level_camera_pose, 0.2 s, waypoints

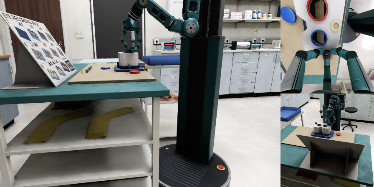R -44 26 1033, 0 100 0, 93 0 -36, 22, tips 0 -20 152, 16 9 151, -16 9 152. Base. Camera 1014, 0 26 97, 100 1 0
R489506508500600500593500464022t500500500i500500500m500500500 B500500500

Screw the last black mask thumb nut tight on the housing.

R489506508500600500566500425005t500510495i487492493m513492493
